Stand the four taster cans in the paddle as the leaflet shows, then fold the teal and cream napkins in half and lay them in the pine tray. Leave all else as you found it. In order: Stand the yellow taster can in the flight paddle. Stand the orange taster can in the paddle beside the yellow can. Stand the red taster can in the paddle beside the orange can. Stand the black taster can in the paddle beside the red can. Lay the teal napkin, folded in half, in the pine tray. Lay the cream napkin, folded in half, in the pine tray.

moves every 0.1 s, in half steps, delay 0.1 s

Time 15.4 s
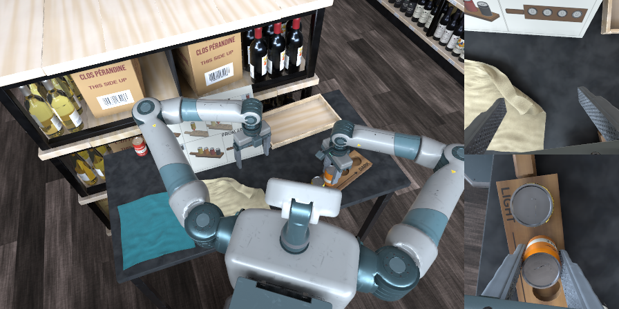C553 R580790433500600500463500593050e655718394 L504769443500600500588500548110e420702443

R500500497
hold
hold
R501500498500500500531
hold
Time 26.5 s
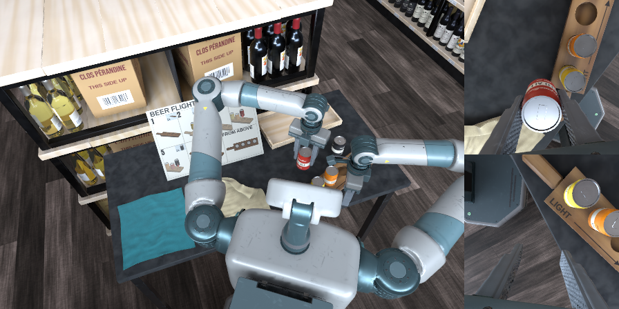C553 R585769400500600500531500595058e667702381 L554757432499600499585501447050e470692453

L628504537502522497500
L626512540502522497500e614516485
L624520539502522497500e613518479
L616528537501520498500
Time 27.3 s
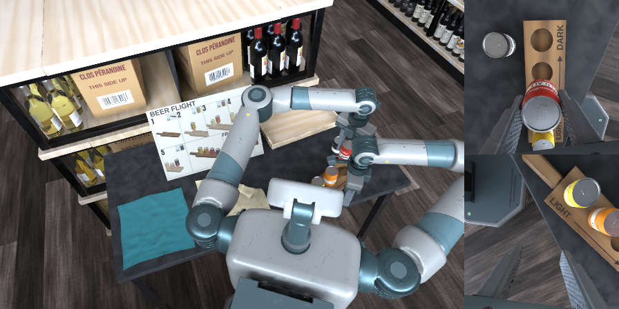C553 R585770400500600500531500595058e667702380 L594764444499600499570500429050e509698447

L506502505
hold
hold
hold
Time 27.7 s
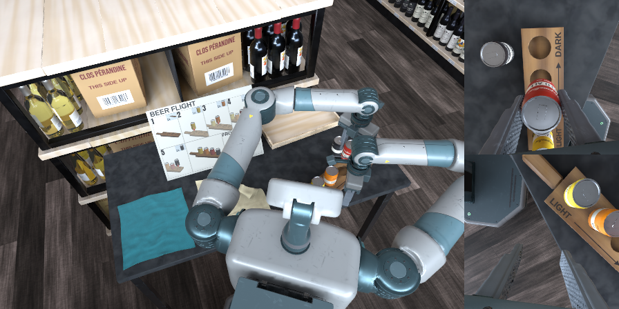C553 R585769400500600500531500595058e667701381 L596765445500600500569500428050e511700447

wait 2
L496498499
L493498499
hold
L494498498
hold
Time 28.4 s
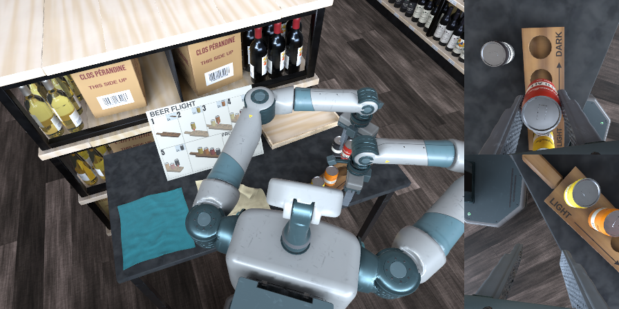C553 R585770400500600500531500595058e667702380 L596765445500600500569500428050e511700447

hold
L497506498
L497518498
L497542498
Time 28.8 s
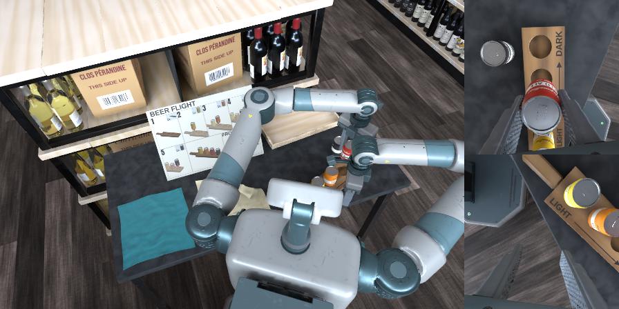C553 R585769399500600500531500595058e667702381 L596766445500600500569500428050e511700447

L498562499
L498578499
L498582499e506546502
L497570498
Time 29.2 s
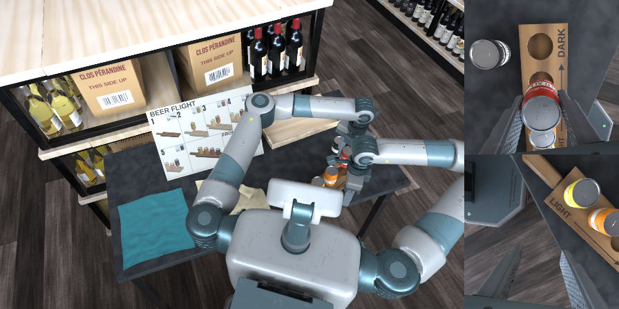C553 R585770400500600500531500595058e667702381 L596777445500600500569500428050e511706448

L497554498
L497538498
L496532499
L497526500
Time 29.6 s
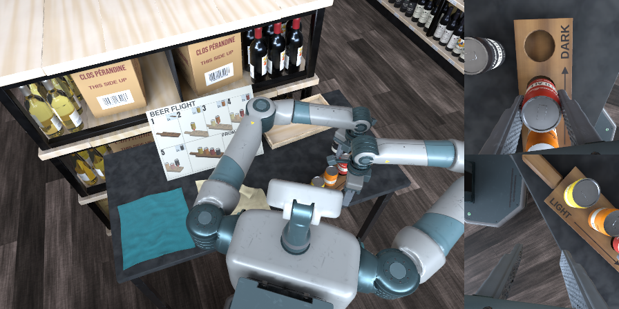C553 R585769400500600500531500595058e667702380 L596787445500600500569500428050e511712448

L498522499
L497514498
hold
hold
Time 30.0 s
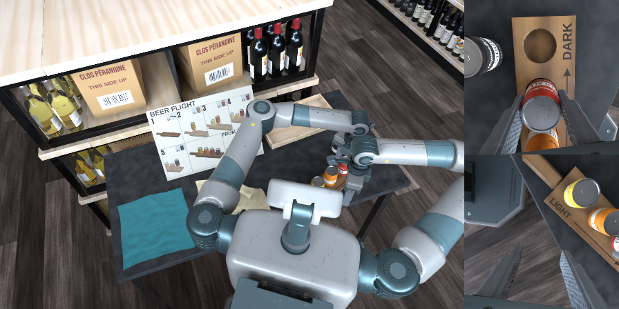C553 R585770400500600500531500595058e667702380 L596791445500600500569500428050e511715448

L497500498500500500531
hold
hold
hold
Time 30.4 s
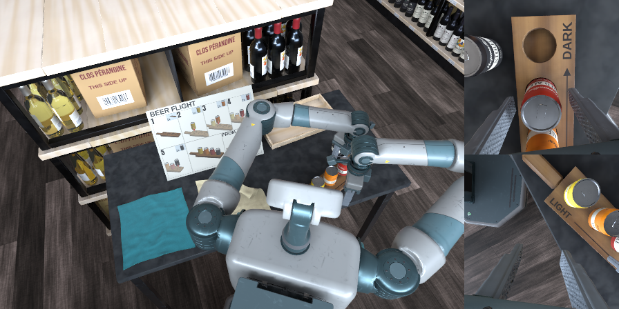C553 R585770399500600500531500595058e667702380 L596791445500600500569500428081e511715448

L498494499
L498484499
L498468499
L497440500
L498416503500502500500
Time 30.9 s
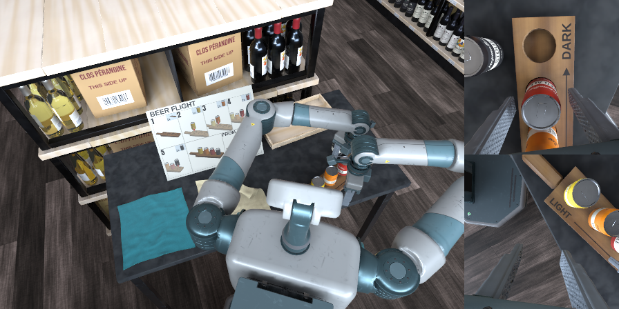C553 R585770400500600500531500595058e667702380 L596789445500600500569500428081e511714448

L496410515500504500500e500452497
L498422532500510500500e504458495
L496452563500518500500e505478497
L497480592500526500500e508500496
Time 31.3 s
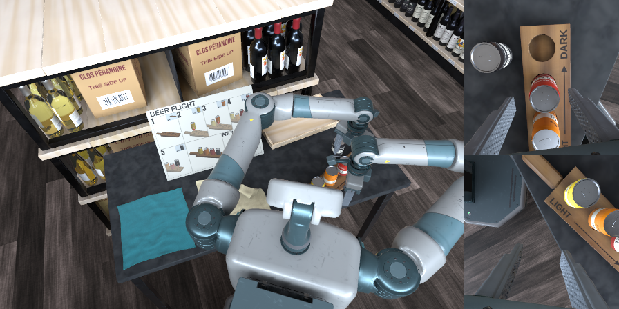C553 R585769399500600500531500595058e667701380 L596775447500600500568500426081e511706448

L498498610500530500500e515512494
L498506610500530500500e527516491
L498508587500524500500
L496506560503516500500
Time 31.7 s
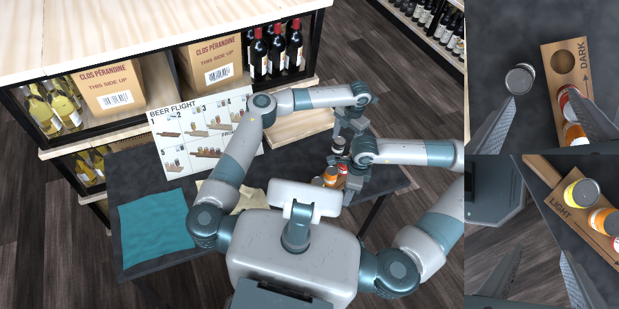C553 R585770400500600500531500595058e667702380 L596773464500600499555499416081e513706447

L497502533503510500500
hold
hold
hold
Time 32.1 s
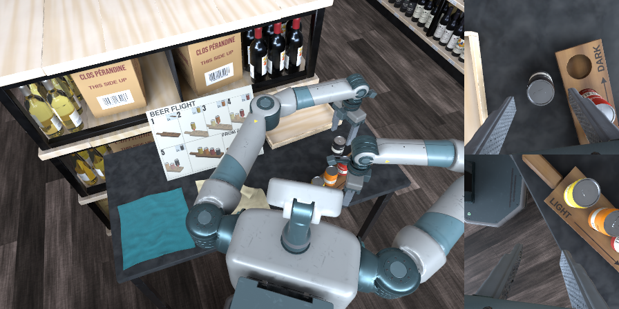C553 R585770399500600500531500595058e667701381 L596774472500600499548500412081e515707446

hold
L497508498
L497520498
L496542499
L497560500
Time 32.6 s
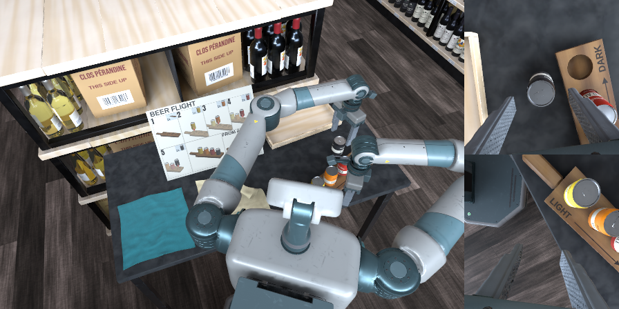C553 R585769399500600500531500595058e667701381 L596776472500600500548500412081e515708446

L497574500
L498574499
L497562498
L497542498e502524497
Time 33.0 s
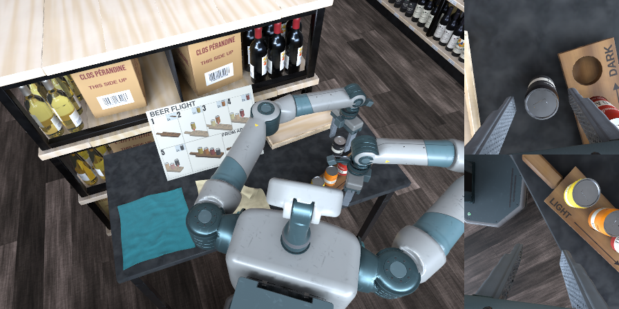C553 R585770400500600500531500595058e667701381 L596788473500600499548500412081e515716446

L497522498
hold
hold
L497498498501500498464
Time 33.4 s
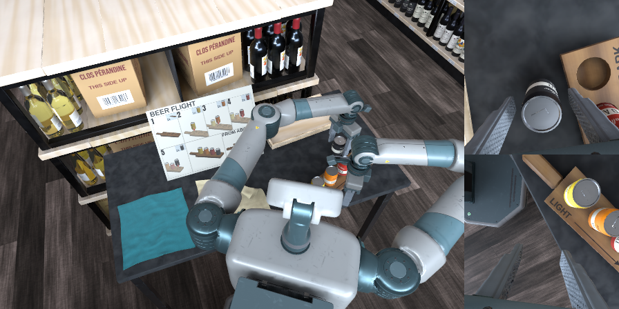C553 R585770399500600500531500595058e667702380 L596793473500600500548500412081e515718446

hold
hold
hold
hold
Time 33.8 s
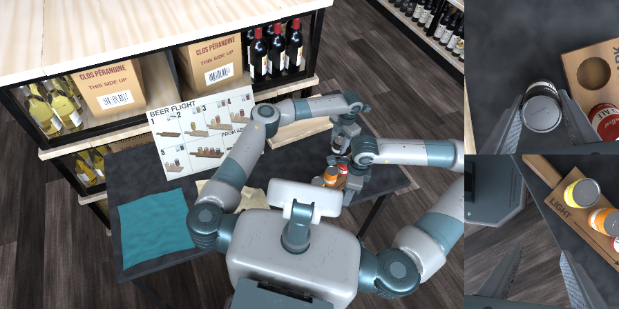C553 R585770400500600500531500595058e667702380 L596793473500600500548500412050e515718446

hold
L497488500
L498474499
L498448499
L499424494
L507404488500504500500
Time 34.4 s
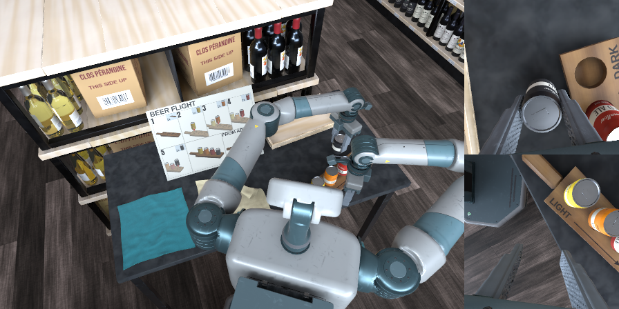C553 R585770400500600500531500595058e667702380 L596789473500600500548500412050e515716447

L519394476500510500500e527442485
L536400460499518502500e547444473
L553412445500526500500e554452466
L561438438500530500500e565470462
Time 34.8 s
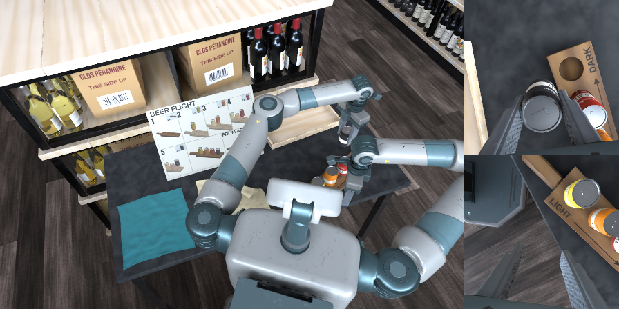C553 R585769400500600500531500595058e667701380 L600772468500600500542500409050e517707445

L560462440500530500500e561482461
L547480450500524500500
L530492465500516500500
L513496480
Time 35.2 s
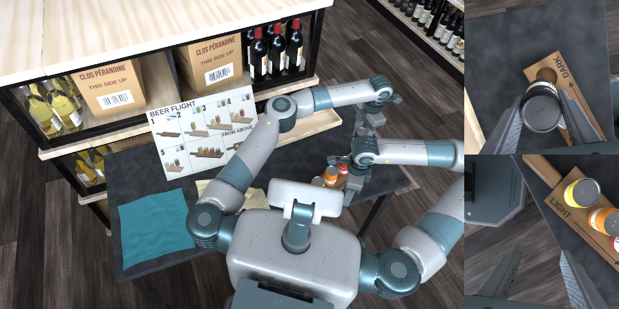C553 R585770399500600500531500595058e667701381 L610765459499600500526500404050e527702439

L505496491
hold
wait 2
L495506496
L494520495
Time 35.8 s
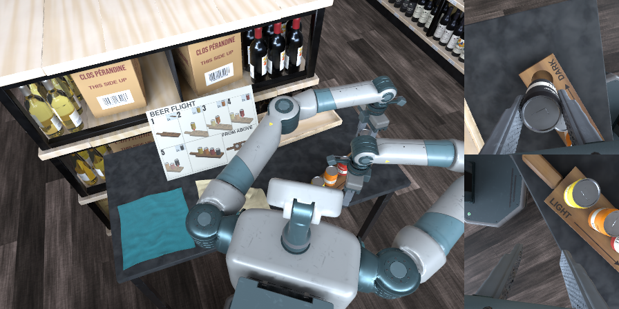C553 R585770400500600500531500595058e667701381 L612765457500600500524500403050e529702437

L491542495
L491562495
L492578497
L495582496
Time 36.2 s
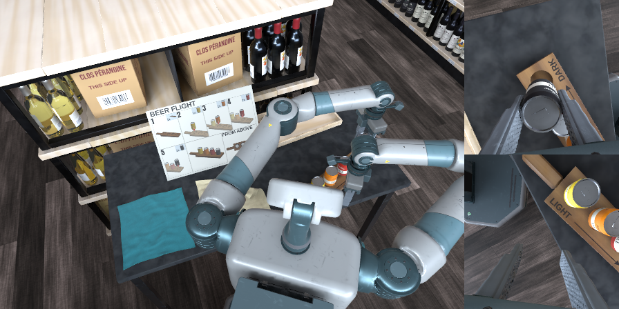C553 R585769399500600500531500595058e667701381 L611772457500600500524500403050e528706439

L497570498
L497554498
L497540498e502520497
L497532498e504518498
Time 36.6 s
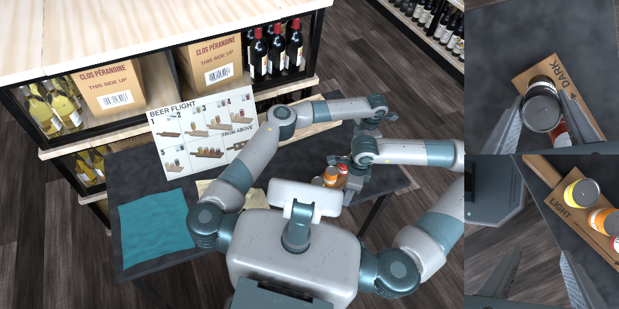C553 R585770400500600500531500595058e667701381 L611785457499600500524500403050e528714439

L497526498e505516497
L497522498
hold
hold
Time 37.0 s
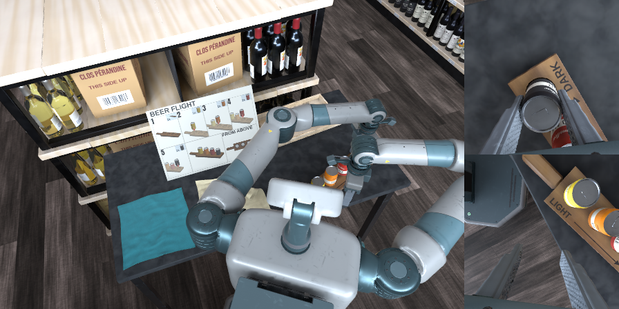C553 R585769400500600500531500595058e667701381 L611790457500600500524500403050e528717439

L497500498
hold
hold
L497500498500502500531
hold
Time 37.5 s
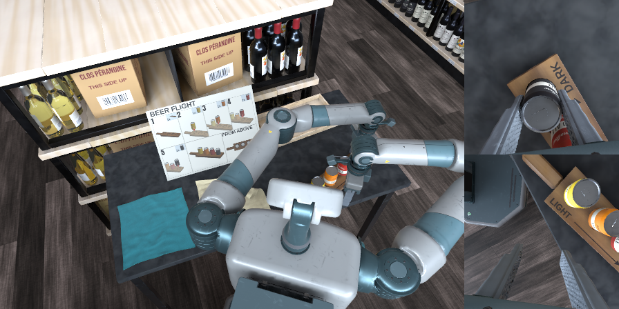C553 R585769399500600500531500595058e667701381 L611791457500600500524500403050e528717439

hold
hold
L497490498
L497478498
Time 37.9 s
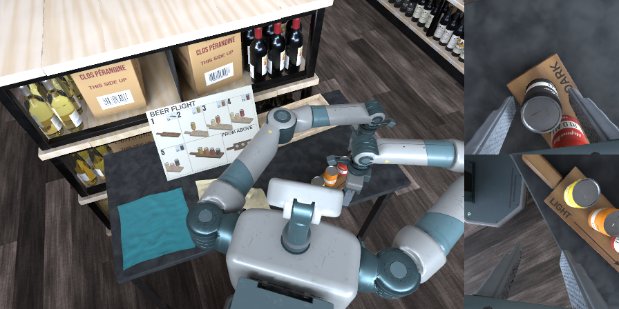C553 R585770400500600500531500595058e667702381 L611791457500600500524500403081e528717440

L494454498
L486424499
L468404498500502500477
L441396497500504500500e443436527
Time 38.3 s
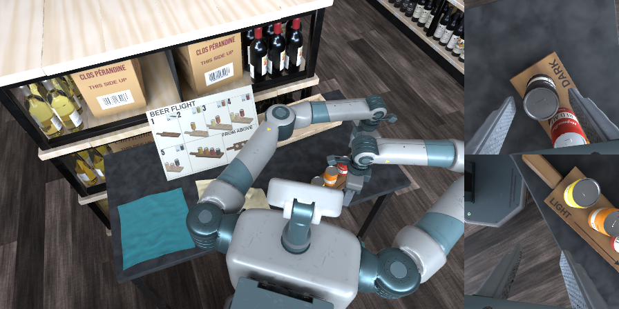C553 R585770400500600500531500595058e667701381 L610783457500600500523500403081e527714440

L412408495500508500500
L387432495500510500500
L371458496497512500500
L363480497497514500500
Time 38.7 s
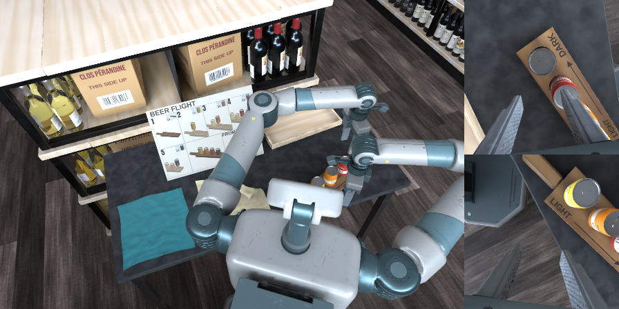C553 R585769399500600500531500595058e667702381 L595769456500600501519501402058e513704446

L360492494499514502500e368496536
L358500493499514502500e368498529
R492498501 L358500493499514502500e369502522
R481498505 L358500493499514502500e369504514
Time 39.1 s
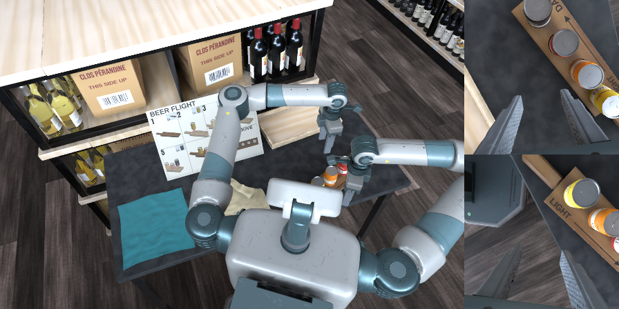C553 R585769400500600500531500595058e667702380 L572767456501600501511501401058e490702453

R459498514 L358500493499514502500e365504506
R432496525 L357502495499512502500
R408496537 L357502495497512500500
R390494543e400490589 L358500496497514500500
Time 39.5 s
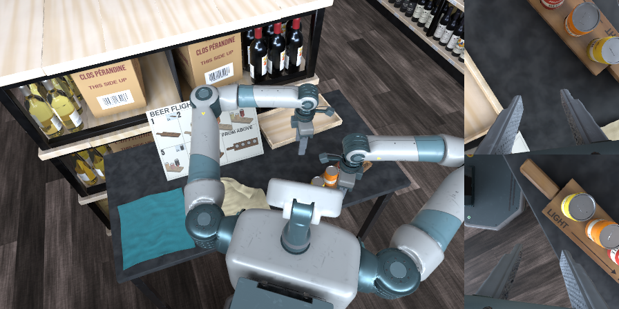C553 R578769403500600500531500595058e662701386 L548767455501600501503501400058e466702455

R379496547e387490589 L360500494499514502500
R376494548e382492583 L361498493499514502500
R376494548e381496574 L362498491499514502500
R376494548e381494564 L364498492499514502500
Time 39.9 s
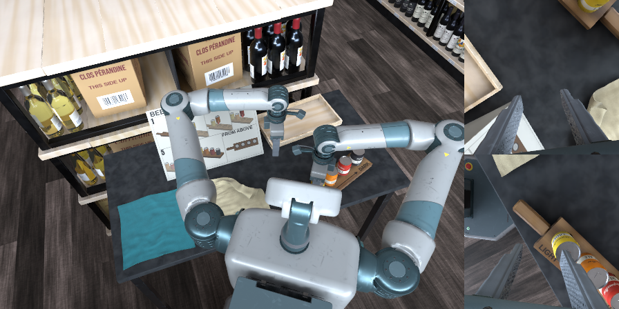C553 R557769411501600499531500595058e643699402 L524767455501600500495500400058e442704452

R376494548 L364498492499512502500
R378496549 L364498492499512502500
R379494547 L364498495500512503500
R379494547 L365498494500514503500e387510427
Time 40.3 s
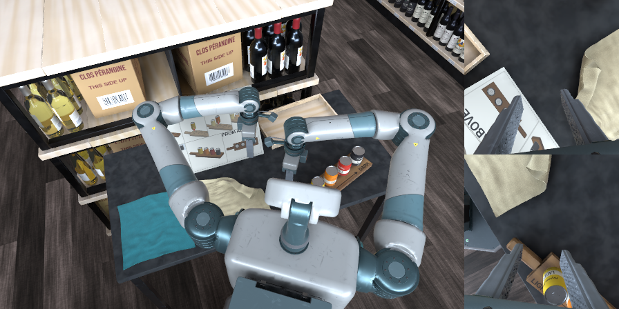C553 R536768420501600499531500595058e622698412 L500767454501600500487500401058e419706443

R379494547 L365498494500514503500e386510418
R381494549 L365498494499514502500e391512412
R383496548 L365498494500512500500
R391496544 L365498494500512500500
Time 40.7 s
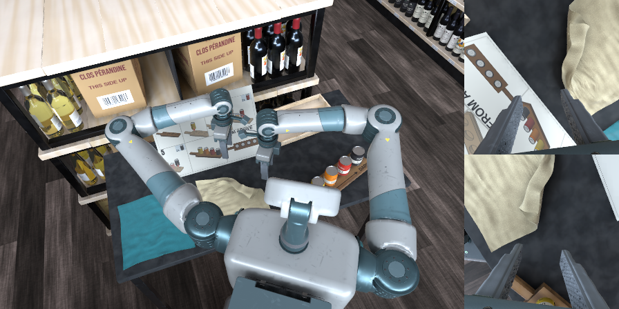C553 R515767429501600499531500595058e601698418 L476767454500600500479500402058e399708429

R409496535 L369498492502512501500
R435496525 L377498492500512503500
R462496516 L398496494500510503500
L427496496499508502500
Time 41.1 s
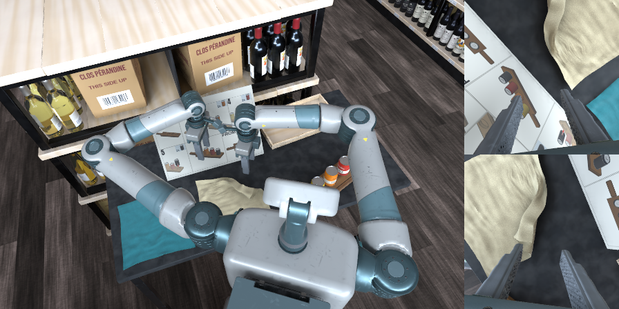C553 R499767435501600499531500595058e584698420 L454767453501600500472500404058e383711412

L457496497
R501498498 L480498497
hold
hold
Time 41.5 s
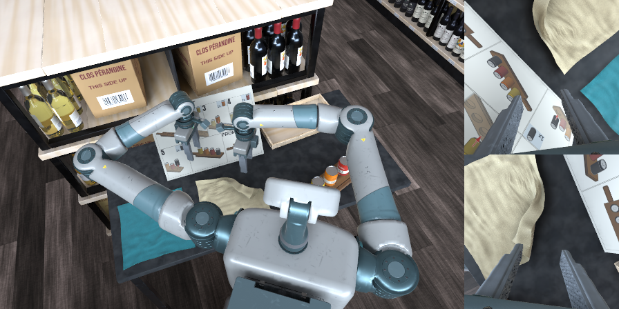C553 R498767436500600500531500595058e582698420 L446767453500600499469500405058e378712404

hold
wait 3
R502498497 L504496498
R504498498 L507496498
hold
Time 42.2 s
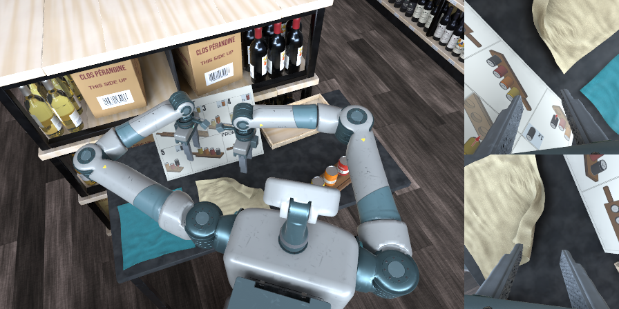C553 R498767436500600500531500595058e582698420 L446767453500600499469500405058e378712404

hold
L502498497
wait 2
B500500501
B500500509
B500500522
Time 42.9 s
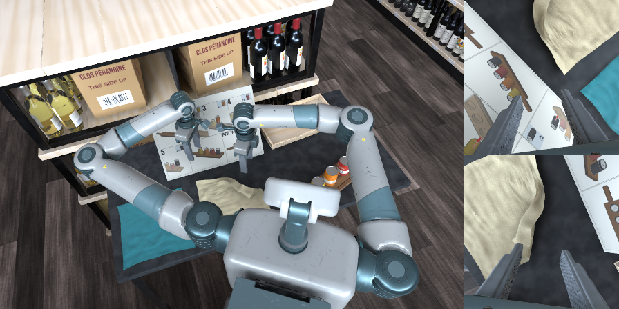C553 R498767436500600500531500595058e582698420 L446767453500600500469500405058e378712405

B499500535
B499501547
B499501558
B499500566
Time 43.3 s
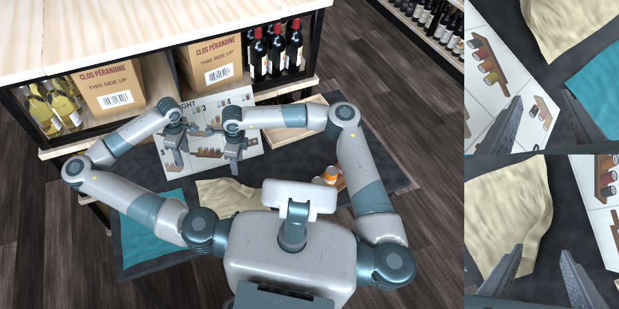C553 R486767433500600500522500598058e571698425 L433767445500600499479499402058e370712390

B498500571
B498501575
B499501576
B499500573
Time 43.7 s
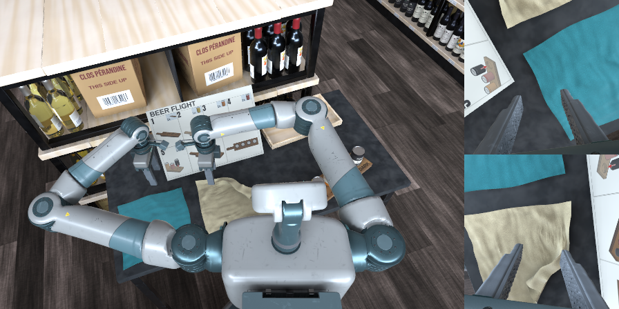C553 R462767422500600500501500600058e547698432 L408767423500600499499499400058e357712356

B499500568
B498501562
B499501553
B499500541
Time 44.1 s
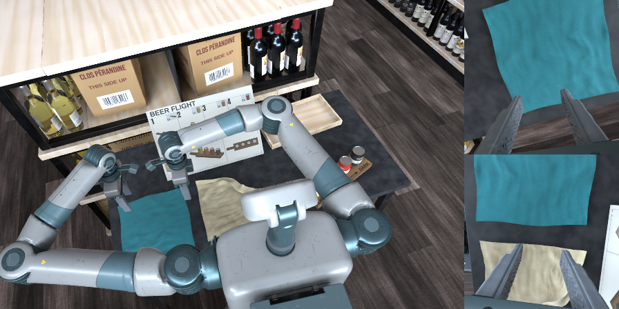C553 R441767407500600500480500598058e522698434 L387767396500600500520500402058e352712321

B500500528
R504498501 B500500514
hold
hold
